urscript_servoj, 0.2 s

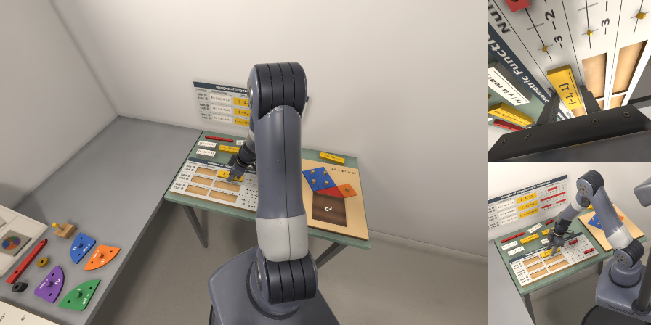R joints 18 45 102 48 33 -109, 500 -46 36, 28 33 -90, -77 64 0, 43. Torso joints 497. Base. Camera 11 120 719, 59 -28 -76, -42 -91 0
servoj([0.3101, 0.7768, 1.7757, 0.8380, 0.5723, -1.8946])
rq_move(156)
set_torso([0.497])
set_base([0.000, 0.000, 0.0000])

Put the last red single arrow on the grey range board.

servoj([0.3093, 0.7483, 1.7750, 0.8057, 0.5919, -1.8554])
rq_move(144)
